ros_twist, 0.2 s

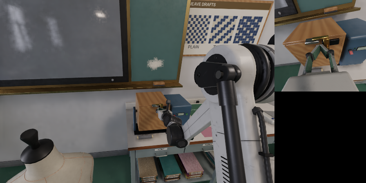R 820 -65 315, 96 1 -26, 1 -100 0, 0. Base. Camera 72 190 800, 91 -10 -40, -11 -99 0

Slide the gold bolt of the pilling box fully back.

twist: {linear: {x: 0.001, y: -0.063, z: -0.001}, angular: {x: 0.00, y: 0.00, z: 0.00}}
gripper: {position: 0.000}
cmd_vel: {linear: {x: 0.000, y: 0.000}, angular: {z: 0.00}}
